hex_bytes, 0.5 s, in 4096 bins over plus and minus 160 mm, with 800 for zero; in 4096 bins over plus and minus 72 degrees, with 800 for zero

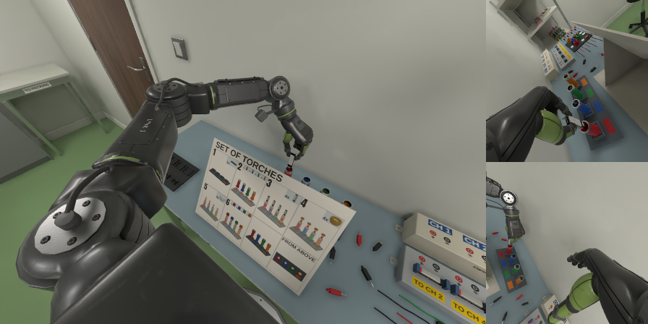R 388 89 206, 0 100 -1, 14 1 99, 96, tips 15 -12 123, 21 106 124, 4 106 125, -13 107 122, -28 104 102. L 172 429 429, 2 100 1, -79 1 62, 4, tips 16 -32 124, 17 -59 126, 7 -45 63, -10 -43 56, -22 -42 51. Base. Head 38 47. Camera 620, 0 73 68, 100 0 0

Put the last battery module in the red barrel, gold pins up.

8127FC7FA8008008000008008008008008008008008008008008008008008008007FA7D282F803806818FFF800800800800800800800800800800800800800800800800800800800800
